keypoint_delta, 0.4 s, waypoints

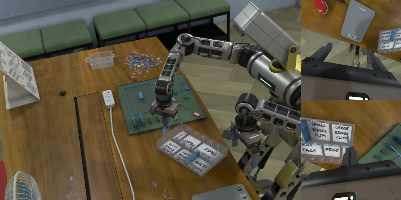R -46 1137 1406, -1 100 0, -89 -1 46, 2. L 226 957 995, 0 100 0, -37 0 93, 110. Base. Camera 1238, -6 57 82, 99 10 0

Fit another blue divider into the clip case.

R540513426493500498507500503 L500500500 B500500500
